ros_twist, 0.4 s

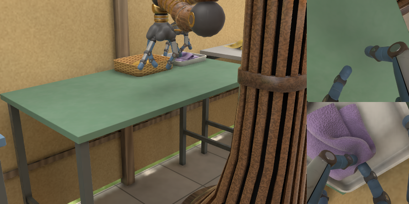R 790 -405 55, 7 0 -100, 99 9 7, 3, tips 0 -14 176, 115 0 177, 5 8 173, -126 0 173. L 393 107 121, 0 0 -100, -98 -19 0, 45, tips 0 32 179, 146 0 157, 0 -32 179, -146 0 158. Base. Camera -675 1120 459, 70 -63 -33, -67 -74 -2

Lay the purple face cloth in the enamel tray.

right_twist: {linear: {x: 0.032, y: 0.000, z: -0.013}, angular: {x: 0.00, y: 0.00, z: 0.00}}
right_gripper: {position: 0.000}
right_thumb: {thumb_x: 0.000, thumb_y: 0.000, thumb_z: 0.000}
right_index: {index_x: 0.000, index_y: 0.000, index_z: 0.000}
right_middle: {middle_x: 0.000, middle_y: 0.000, middle_z: 0.000}
right_ring: {ring_x: 0.000, ring_y: 0.000, ring_z: 0.000}
left_twist: {linear: {x: 0.000, y: 0.000, z: 0.000}, angular: {x: 0.00, y: 0.00, z: 0.00}}
left_gripper: {position: 0.045}
left_thumb: {thumb_x: 0.000, thumb_y: 0.000, thumb_z: 0.000}
left_index: {index_x: 0.000, index_y: 0.000, index_z: 0.000}
left_middle: {middle_x: 0.000, middle_y: 0.000, middle_z: 0.000}
left_ring: {ring_x: 0.000, ring_y: 0.000, ring_z: 0.000}
cmd_vel: {linear: {x: 0.000, y: 0.000}, angular: {z: 0.000}}
